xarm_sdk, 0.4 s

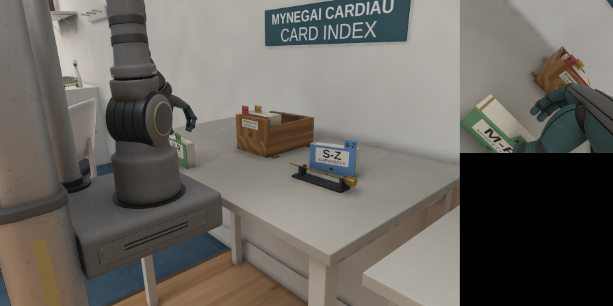R 284 266 108, 0 0 -100, 100 -6 0, 42, tips 13 12 105, 18 67 105, 3 67 105. Base. Camera -198 -638 344, 56 77 -30, 80 -60 -4
arm.set_servo_cartesian([284.2, 266.2, 108.4, -179.8, -0.2, 86.8])
arm.set_gripper_position(441)
arm.move_thumb(13.0, 12.4, 104.6)
arm.move_index(18.0, 66.7, 105.4)
arm.move_middle(3.4, 66.9, 105.0)
base.move(0.0, 0.0, 0.0)

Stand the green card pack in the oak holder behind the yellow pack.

arm.set_servo_cartesian([284.0, 266.7, 76.0, -179.8, -0.2, 86.9])
arm.set_gripper_position(444)
arm.move_thumb(13.1, 12.2, 104.6)
arm.move_index(18.0, 67.2, 105.1)
arm.move_middle(3.4, 67.2, 105.0)
